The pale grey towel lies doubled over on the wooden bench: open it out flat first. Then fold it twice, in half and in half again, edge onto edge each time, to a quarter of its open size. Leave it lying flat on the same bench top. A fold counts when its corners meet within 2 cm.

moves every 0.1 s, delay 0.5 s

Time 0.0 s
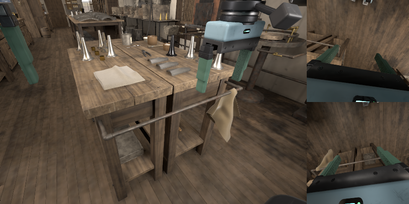C534 R538540326500600499413500452110e607495291 L443526292500600500412500452110e405499231

hold
R500503500 L500503500e498509505
R500510501e500511503 L500510501e495525512
R499518501e500520505 L499519502499500500500e493537516
R499524501e501525506 L499525502e493536513
R500528501499500500500e502527507 L499528501e493531507
R500524500e501525505 L500524499e494524503
R500520500500500500500e501524504 L500520500e496521503
R500518500e501523504 L500518500e497519503
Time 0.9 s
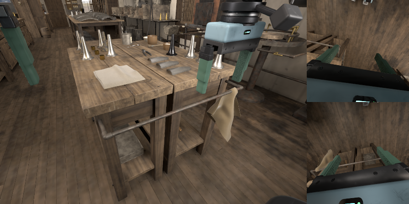C534 R539541326500600499412500452110e607495291 L444526291500600500412500452110e405502233

R500519500e501523504 L501518500e496519502
R500518499e501523503 L501517499e497518502
R500512499e501522502 L501512498e498516502
R501505498501500500500e501514500 Le500509501
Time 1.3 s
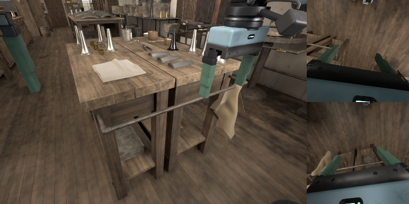C534 R540542323500600498412499452110e610496291 L445527289500600499412500452110e403506234

L501500499501500500500
R500499499500500500500
hold
hold
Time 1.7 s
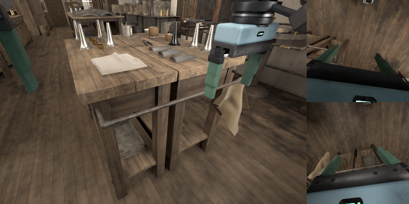C534 R542540320500600499412500452110e612496289 L447525286500600499412500452110e404504232

hold
hold
R501500501501501500500
R502500502501502501500
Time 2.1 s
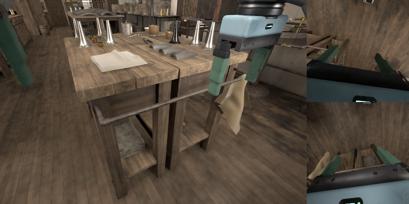C534 R542538319500600500412500452110e612497289 L447523285500600500412500452110e404504231

R504500503501504502500 L500500500
R505500504502505502500
R505500504503506502500e506500493
R506500505503508502500e507499492
R507499506504509503500e509502492
